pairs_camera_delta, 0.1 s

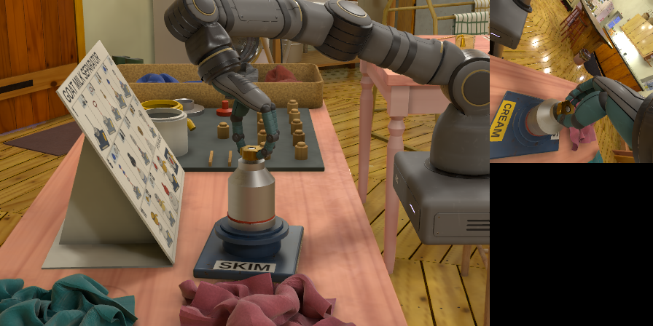R 13 -22 1207, 0 95 30, 79 18 -58, 27, tips 13 18 104, 17 57 105, 4 58 105. Base. Camera 1343, 0 -95 -31

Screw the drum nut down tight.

position x=+0 y=+1 z=+0 rotation rx=+0.1 ry=+0.0 rz=+0.0 grip=-16 thumb thumb_x=+1 thumb_y=+10 thumb_z=-2 index index_x=+1 index_y=-7 index_z=-2 middle middle_x=+0 middle_y=-1 middle_z=+0 | base forward=+0 left=+0 turn_left=+0.0
